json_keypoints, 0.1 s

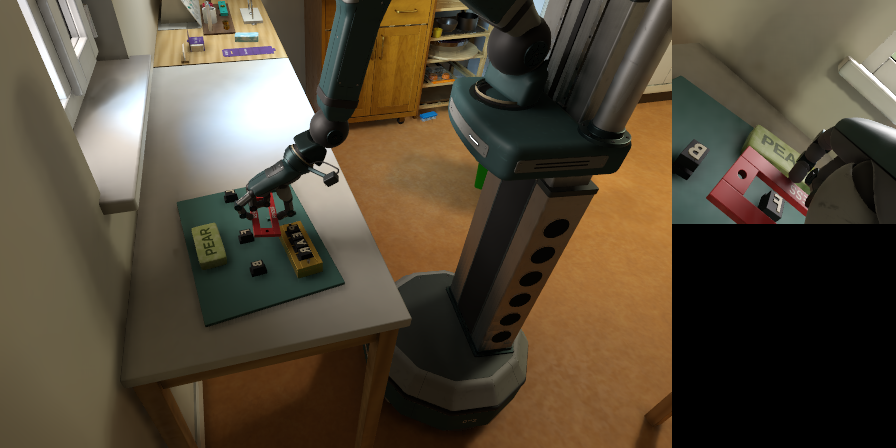R 577 109 872, 14 7 -99, 98 11 15, 31, tips 16 16 108, 16 78 108, 6 45 63. Camera 542 796 1479, -12 -73 -67, -99 14 3
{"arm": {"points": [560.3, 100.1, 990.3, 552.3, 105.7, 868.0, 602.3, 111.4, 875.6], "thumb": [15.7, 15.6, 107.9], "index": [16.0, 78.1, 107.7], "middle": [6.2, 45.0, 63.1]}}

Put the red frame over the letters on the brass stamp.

{"arm": {"points": [521.5, 127.1, 989.4, 524.3, 134.8, 868.3, 558.7, 141.1, 874.8], "thumb": [15.9, 23.5, 106.0], "index": [17.1, 70.1, 105.6], "middle": [6.2, 45.0, 63.0]}}
